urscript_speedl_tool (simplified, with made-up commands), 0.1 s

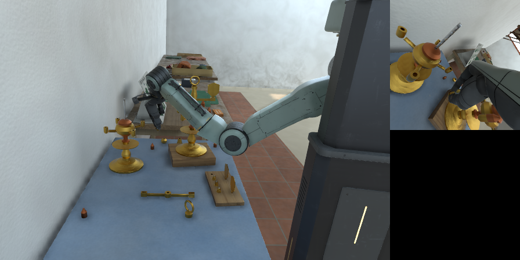R -140 404 1126, 21 97 14, -42 -4 91, 0, tips 19 43 148, 22 69 150, 8 54 76, -13 51 67. Base. Camera 602, 2 35 94, 100 -5 0

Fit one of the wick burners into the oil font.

speedl(in_tool([0.093, 0.137, -0.098, 0.09, 0.11, 0.11]), a=5)
rq_move(255)
set_thumb([0.000, 0.000, 0.000])
set_index([0.000, 0.000, 0.000])
set_middle([0.000, 0.000, 0.000])
set_ring([0.000, 0.000, 0.000])
set_base([0.000, 0.000, 0.00])
